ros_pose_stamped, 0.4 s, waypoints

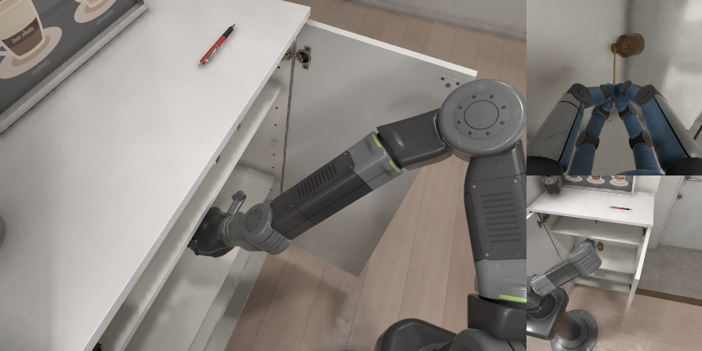R 587 -111 780, 76 0 -65, -45 71 -54, 0, tips 0 -8 146, 7 0 146, 0 7 147, -7 0 147. Camera 286 186 1521, 22 -56 -80, -92 -39 1
pose: {position: {x: 0.5866, y: -0.1106, z: 0.7796}, orientation: {x: -0.346, y: 0.839, z: -0.163, w: 0.388}}
gripper: {position: 0.0000}
thumb: {thumb_x: 0.0000, thumb_y: -0.0075, thumb_z: 0.1463}
index: {index_x: 0.0071, index_y: 0.0001, index_z: 0.1463}
middle: {middle_x: 0.0003, middle_y: 0.0066, middle_z: 0.1469}
ring: {ring_x: -0.0069, ring_y: -0.0004, ring_z: 0.1469}

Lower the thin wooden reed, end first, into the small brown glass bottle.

pose: {position: {x: 0.5949, y: -0.1111, z: 0.7721}, orientation: {x: -0.346, y: 0.839, z: -0.164, w: 0.388}}
thumb: {thumb_x: 0.0000, thumb_y: 0.0030, thumb_z: 0.1404}
index: {index_x: -0.0079, index_y: -0.0003, index_z: 0.1373}
middle: {middle_x: 0.0001, middle_y: -0.0083, middle_z: 0.1384}
ring: {ring_x: 0.0088, ring_y: 0.0000, ring_z: 0.1370}
